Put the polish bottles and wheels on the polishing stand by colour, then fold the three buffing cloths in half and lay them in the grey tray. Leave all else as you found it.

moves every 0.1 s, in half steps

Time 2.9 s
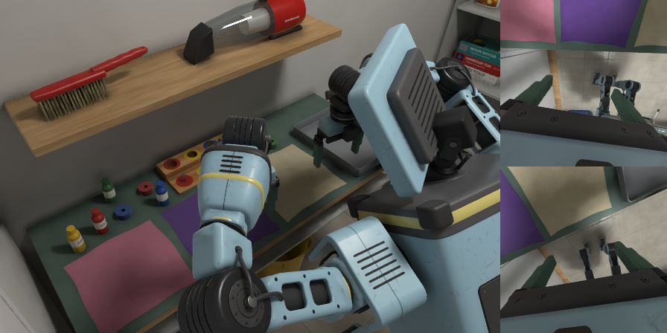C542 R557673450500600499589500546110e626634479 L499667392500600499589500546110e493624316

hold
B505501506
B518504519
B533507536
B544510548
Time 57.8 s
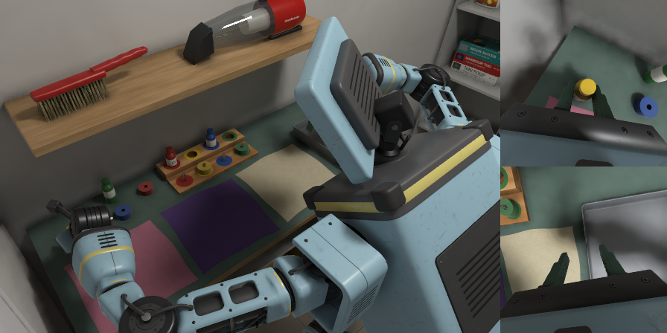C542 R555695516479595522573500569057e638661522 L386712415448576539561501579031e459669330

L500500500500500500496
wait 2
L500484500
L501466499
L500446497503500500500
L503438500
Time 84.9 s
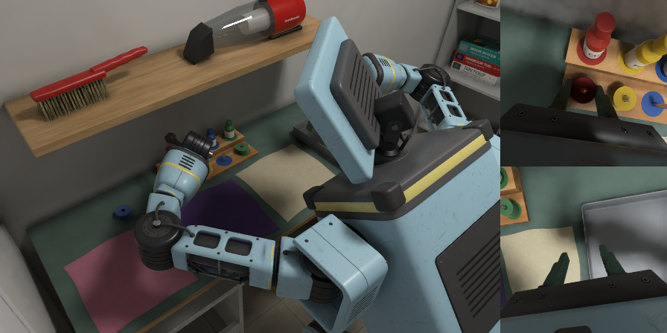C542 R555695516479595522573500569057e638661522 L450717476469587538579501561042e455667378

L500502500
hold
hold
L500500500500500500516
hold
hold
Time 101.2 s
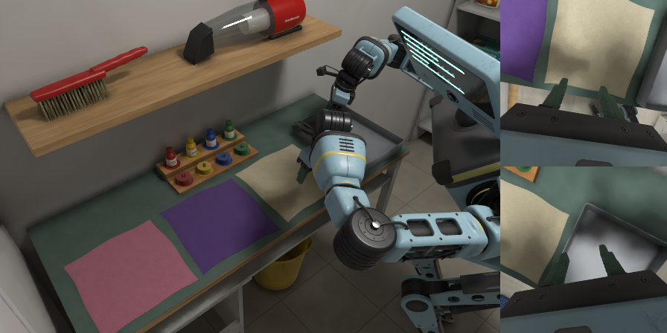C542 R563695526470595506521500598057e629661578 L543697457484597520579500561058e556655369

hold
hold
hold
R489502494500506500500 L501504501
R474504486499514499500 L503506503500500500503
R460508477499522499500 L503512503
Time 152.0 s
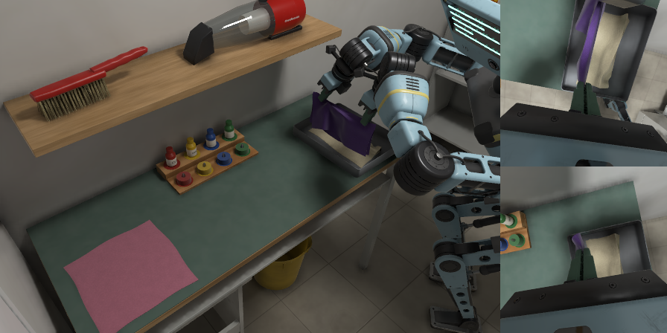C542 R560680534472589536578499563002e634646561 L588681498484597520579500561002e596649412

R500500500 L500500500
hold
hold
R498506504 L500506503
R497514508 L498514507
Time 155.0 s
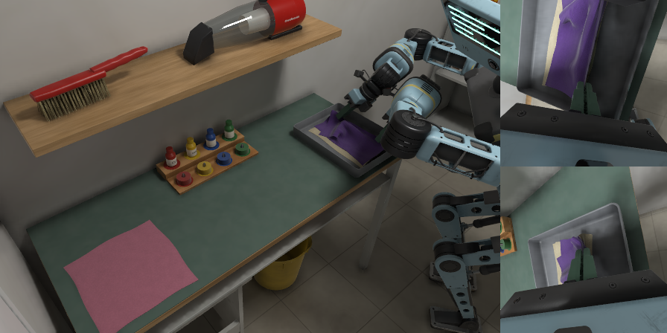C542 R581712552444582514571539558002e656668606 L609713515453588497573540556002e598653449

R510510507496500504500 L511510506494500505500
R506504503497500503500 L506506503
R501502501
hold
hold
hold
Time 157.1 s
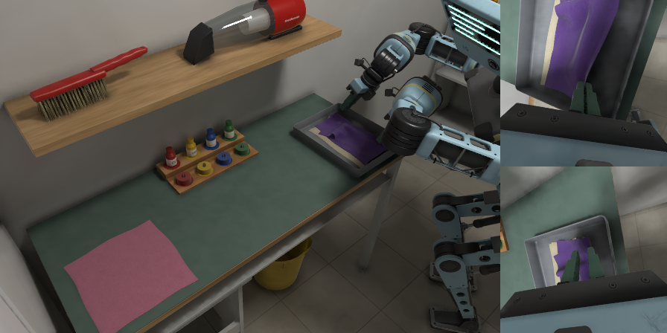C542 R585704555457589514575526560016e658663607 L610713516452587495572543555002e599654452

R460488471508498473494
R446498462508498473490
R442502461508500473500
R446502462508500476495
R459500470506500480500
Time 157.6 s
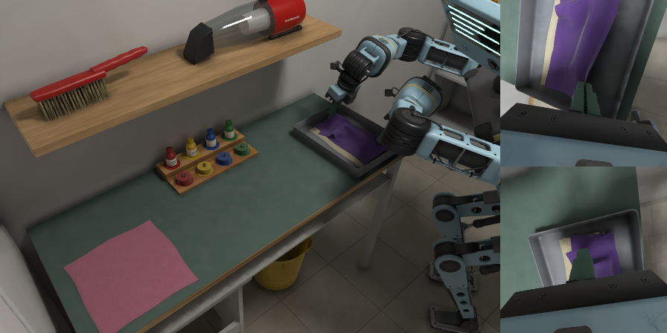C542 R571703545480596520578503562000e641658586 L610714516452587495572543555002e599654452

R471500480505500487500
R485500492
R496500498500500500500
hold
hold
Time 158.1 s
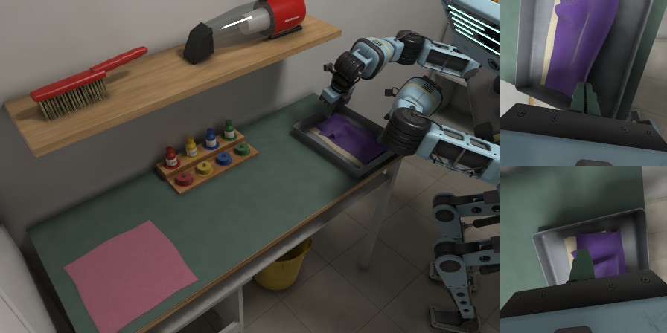C542 R568703543484596521578499562000e637658578 L610714516452587495572543555002e599654452

R500512500
R499524499
R497536497
R496542496
R497540494
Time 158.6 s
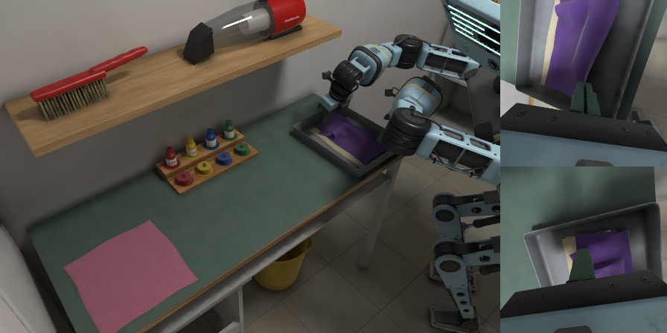C542 R568711543484596521578499562000e637662578 L610714516452587495572543555002e599654452

R499534496
R499524499
R500518500
R500512500
R500508500
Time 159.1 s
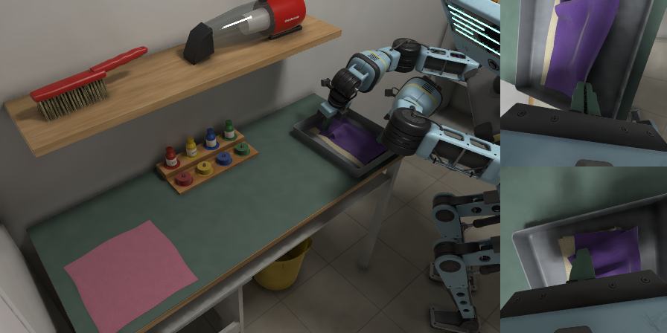C542 R567717542484596521578499562000e636665578 L610714516452587495572543555002e599654452

R500504500
hold
hold
R500504500
R500508500
hold
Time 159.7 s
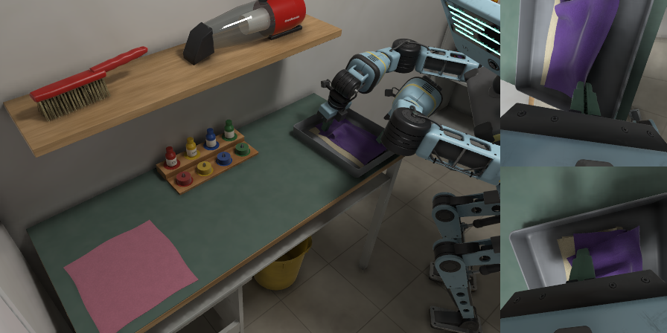C542 R567718542484596521578499562000e636665578 L610714516452587495572543555002e599654452

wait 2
R498504504
R498504507
R494504511
R492504515
R492504515
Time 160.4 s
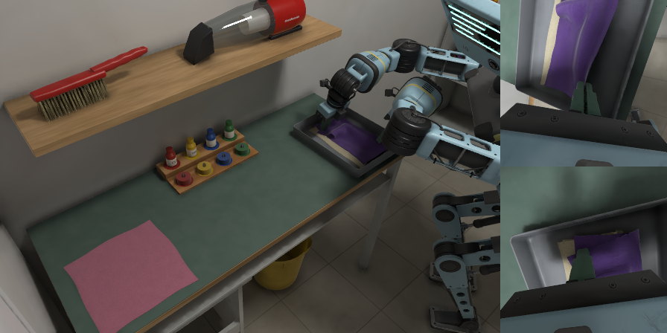C542 R566718544484596521578500563000e636666579 L610714516452587495572543555002e599654452

R494504517
R494504517
R495504518
R495504518
R496504517
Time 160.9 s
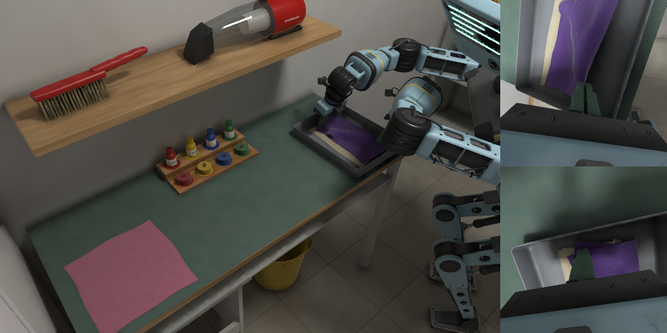C542 R565718548484596521578500562000e637666580 L610713516452587495572543555002e599654452

R497504514
R497504511
R497504508
hold
hold
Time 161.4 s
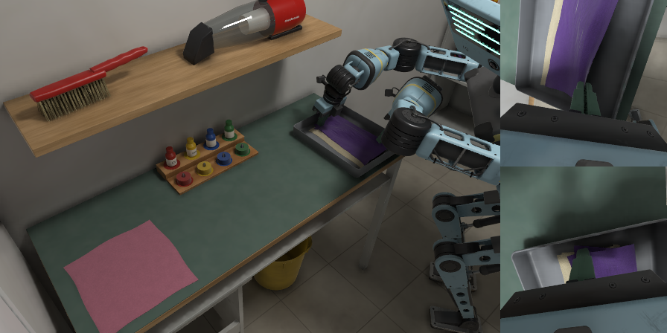C542 R565718549484596521578500562000e637666580 L610713516452587495572543555002e599654452

hold
R498504507
R498504510 L500500500500500500517
R498504513
R497504511 L501500501
R498498507 L504500504
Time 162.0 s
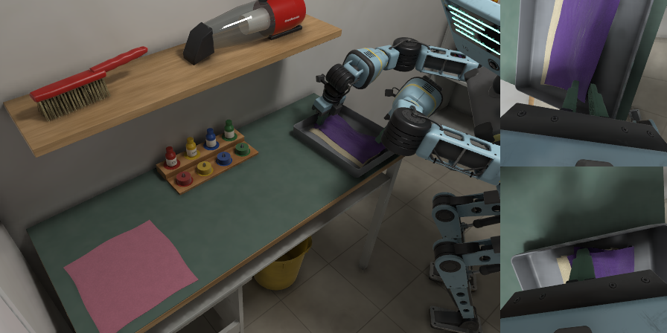C542 R564718551484596521578500562000e638666581 L611713516452587495572543555019e599654452

R500492503 L507500507e504492507
R501484501 L511498509e508482512
R503476500 L515496511e512482519
R503472500 L516492512501500499500e511480515
R504472499500500500511 L515488511503500497500e509480510
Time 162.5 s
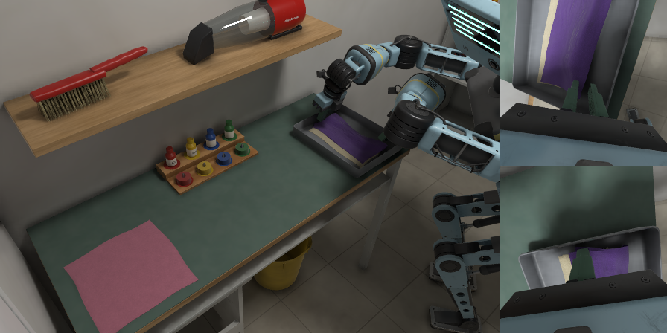C542 R565713552484596521578499562000e638663581 L614713518452588496572542555019e601650456

R511474498501500501500 L508478506506500492500e498482489
R519472497503500503520 L503466500512500486503
R524472497504500502500 L500460494513500482500
R527472497504500502513 L498462491513500482512
R528472498506500503500 L491470481515500481500
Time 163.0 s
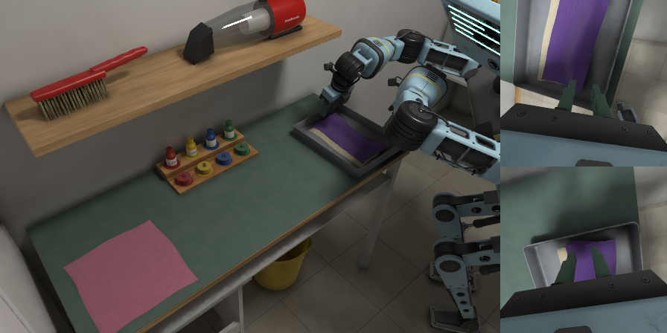C542 R570705551482595524578499562036e640659585 L615704518463593504576528559035e599647448

R528472498504500504512 L484478471516500479513
R527472497503500503500 L482480465516500479500
R527472497504500502506e509478510 L483480467516500479506
R523478498e510478507 L486484473513500482500
R516486499501500501500 L490490480510500488500
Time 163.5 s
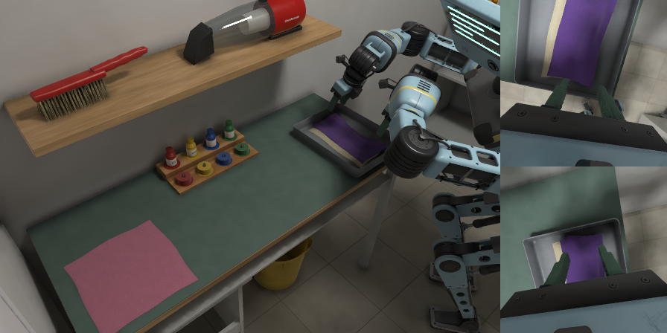C542 R577698550479594527578499563054e643654588 L610698510481597518579504561054e594651428

R507492499 L495492491
R503502500
hold
hold
hold
hold
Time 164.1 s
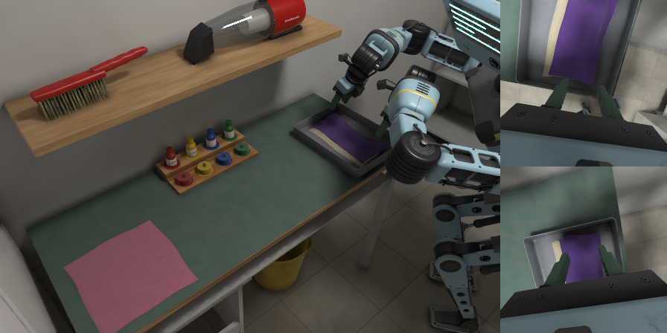C542 R578697550479594527578500563054e644653589 L610697509483596521579501561054e594652425

L499502501
R499500499 L499502501499500499500
hold
hold
hold
B501501500
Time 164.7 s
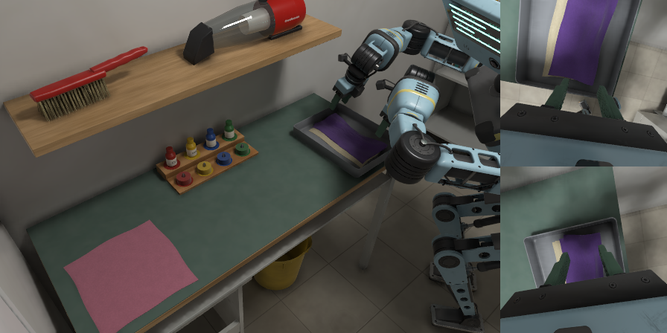C542 R578697550479594527578500563054e643653589 L610698509484597520579500561054e594652425

B502503500
R500500500 B504505501
B507507502
B509510502
B511513502
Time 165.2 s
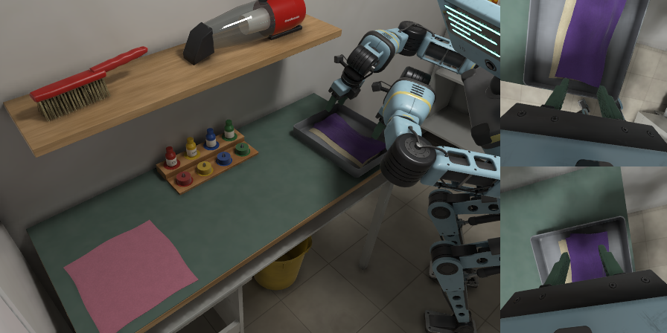C542 R573697546478594527578500563054e639653586 L605698506484597520579501562054e591652422

B513516503
B515518504
B517520504
B519522504
B521524504
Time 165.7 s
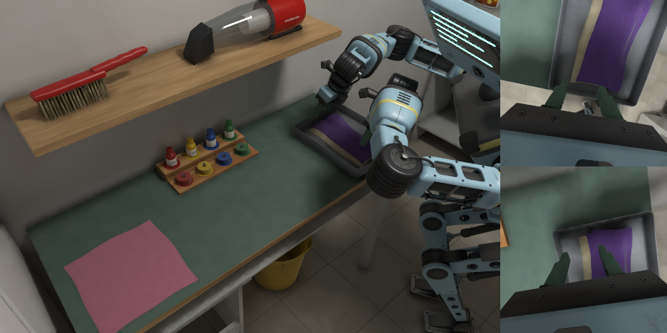C542 R560697536478594527577500564054e627653578 L593698497484597520578501563054e580652413

B523527505
B524529506
B526531506
B527532506
B529533506
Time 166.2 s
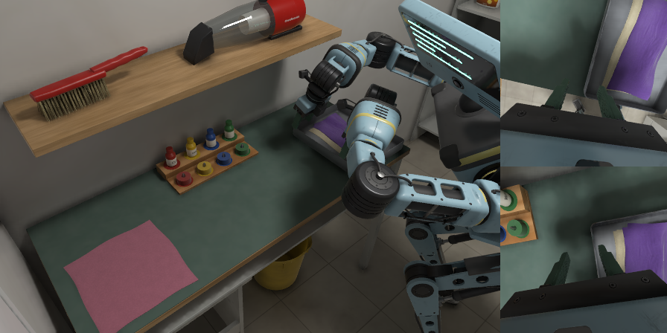C542 R541697521477594526575500566054e607653564 L574698482483597519576500564054e564652399

B530535507
B531536507
B531537507
B532538507
B533539507
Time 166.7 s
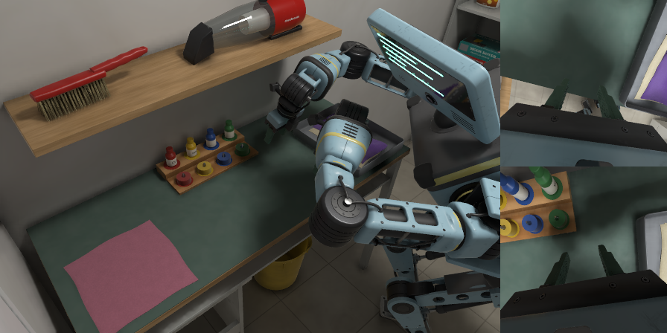C542 R517697502477594526574500568054e583653547 L552698463483597519575501566054e544652380

B534540507
B534540508
B534540508
B534540508
B534540507
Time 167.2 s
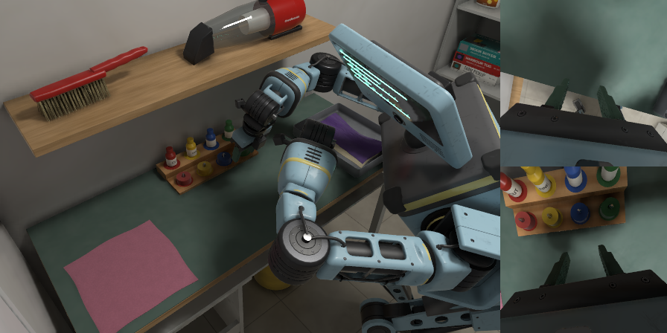C542 R493697480476594525571500570054e557653527 L528698443482597518573500569054e523652360

B533539507
B533539507
B532538508
B532537507
B531536507
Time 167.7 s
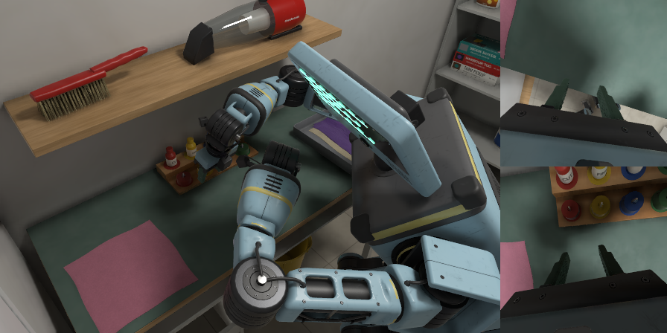C542 R469697459475594524570500572054e532653507 L506698422482597518571500571054e503652339

B530535507
B529534507
B528533506
B526531505
B524529505
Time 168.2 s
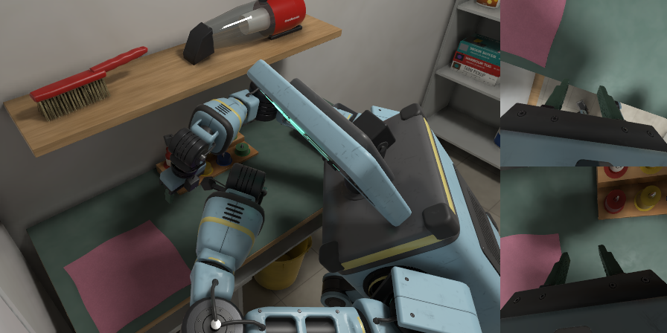C542 R450697440475594524568500573054e511653490 L488698404481597517569500572054e486652321

B523527505
B522525505
B520523505
B518521504
B515519503
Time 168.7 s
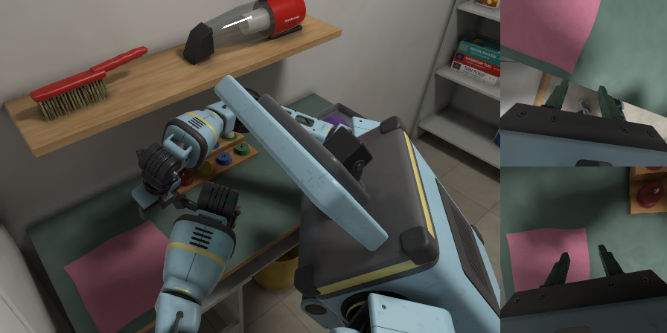C542 R437697426474594523567500575054e496653476 L475698391481597517568500573054e474652307

B513516503
B512513503
B510511502
B507508501
B505506501
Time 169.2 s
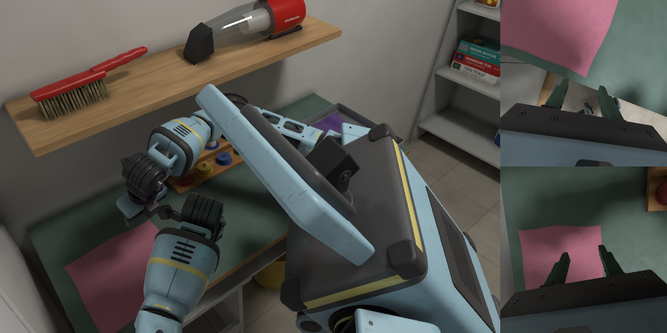C542 R430697419474594523566499575054e488653469 L468698385481597517567500574054e468652300

hold
hold
hold
hold
hold
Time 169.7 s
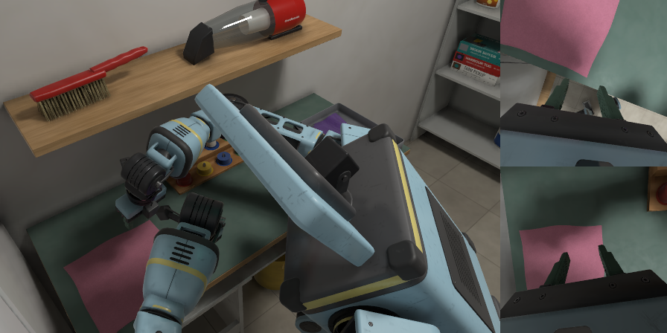C542 R430697419474594523566500575054e488653469 L468698385481597517567500574054e468652299

R489506500500502500500 L485506495500502500500
R476512498499506499500 L469512490500506500500
R463520493499508499500 L453520484500508500500
R454524491499510499500 L441524481500510500500
R449528492497510497500 L436526478500510500500
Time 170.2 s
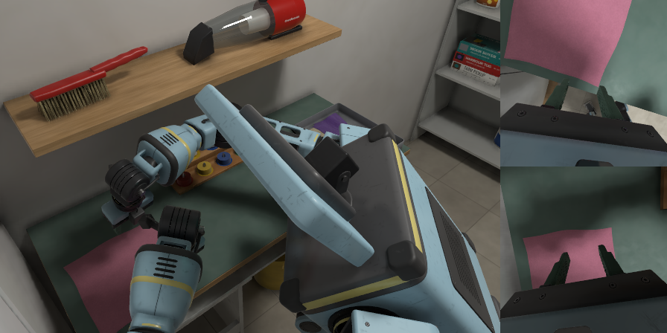C542 R421701418477595524571499570054e485655463 L457702381482597518572500569054e468656295

R447528492497512497497 L434526479500512500500
R448526494499512499497 L436526480500512500500
R449526492499510499500 L437526479501510501500
R459522494497508500500 L448522482501508501500
R472514496499506501500 L464514487500506500500
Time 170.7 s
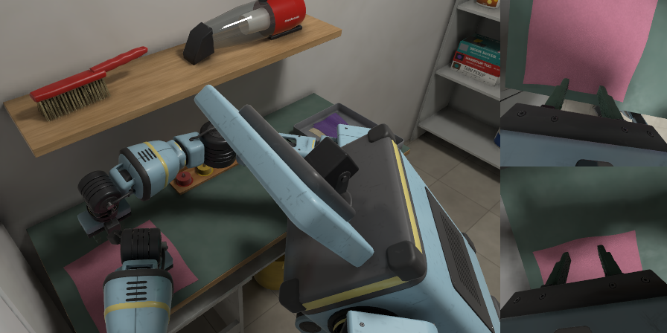C542 R408708416482595523577499563051e481660449 L441709376484597520578500562054e468662290

R486506499 L483506494500504500500
R496502498500502500500
hold
hold
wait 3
L501498501
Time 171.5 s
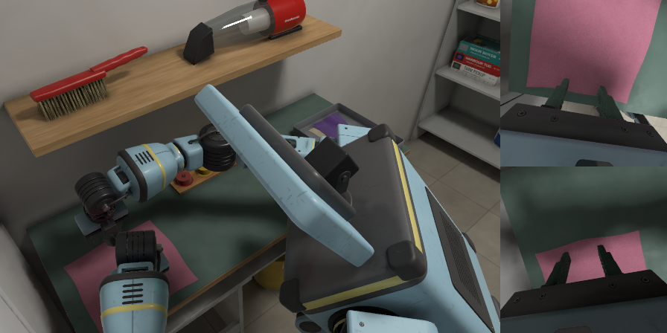C542 R407709416482595524578499562051e481660446 L440709376484597520579500561054e468663290

hold
hold
hold
R501510501 L500512500
R501522501 L499524501
R501536501 L499536501e500510497
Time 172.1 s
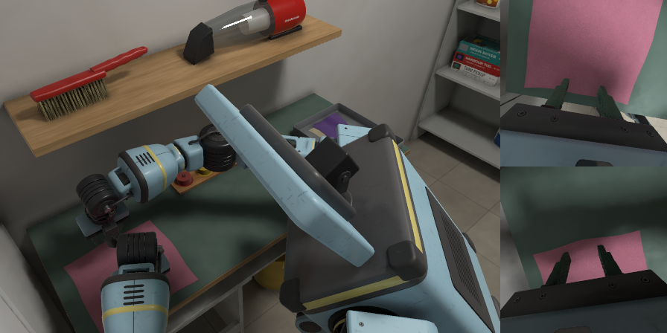C542 R408711416482595524578499562051e481661446 L440712376484597520579500561054e468664290

R500540500 L499542501
R500536500 L500538500
R500526500 L500528500
R500518500 L500516500
R500512500 L500510500
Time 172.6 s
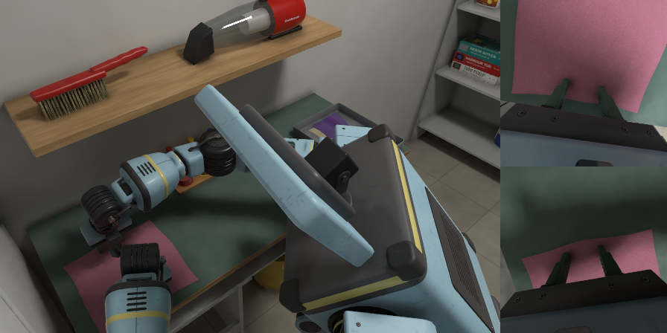C542 R408719416482595524578499562051e481666447 L440720376484597520579500561054e468668290

hold
L500504500500500500497
L500504500500500500496
L500504500500500500508
hold
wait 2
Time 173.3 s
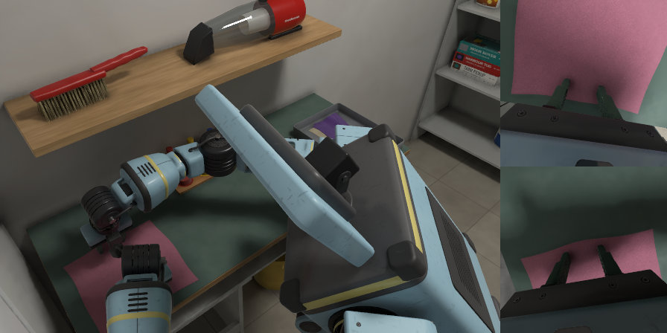C542 R408719416482595524578499562051e481666447 L440720376484596521579500561051e468668290

hold
hold
hold
R500504500500500500493 L500504500499500499493
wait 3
R500506500500500500490 L500504500500500500490
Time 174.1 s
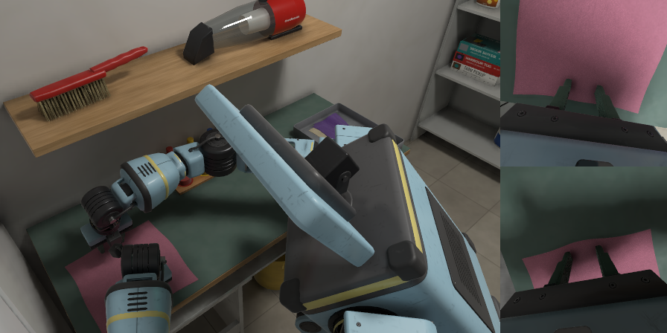C542 R408719416482595524578499562045e481666447 L440720376484597520579500561045e468668290

R500506500500500500490 L500504500500500500490
hold
hold
R500504500499500499493 L500504500500500500493
hold
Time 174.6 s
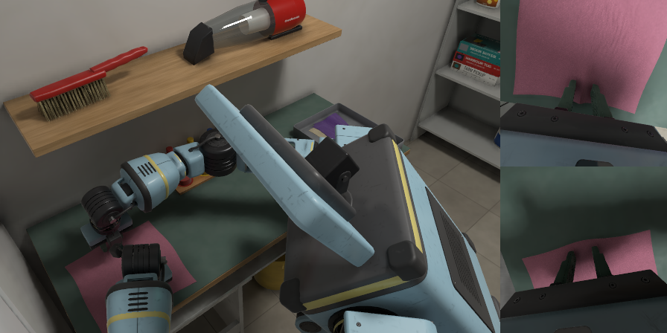C542 R408719416482595524578499562029e481666447 L440720376484596521579500561028e468668290

hold
hold
R500504500500500500491 L500504500499500499491
hold
hold
hold
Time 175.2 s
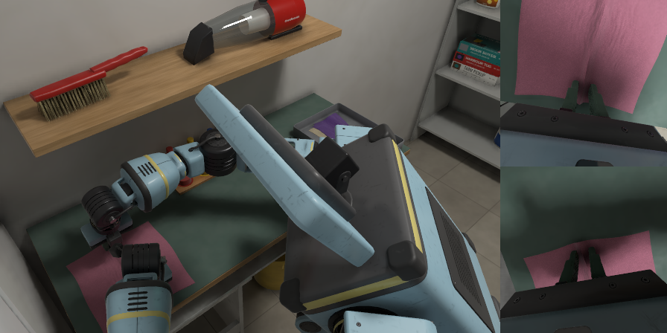C542 R408719416482595524578500562020e481666447 L440720376484597520579500561020e468668290

R500504500500500500492 L499504499500500500492
hold
hold
L500504500
R500504500500500500494 L500504500500500500494
R500504500500500500494 L500504500500500500494
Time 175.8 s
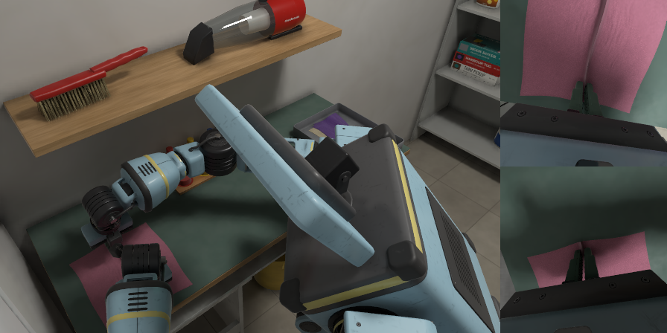C542 R408719416481595524578500562004e481666448 L440720376484597521579500561004e468668290

R500504500501500499495 L500504500499500499495
hold
hold
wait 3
R500498500 L500498500
R500492500 L500490500
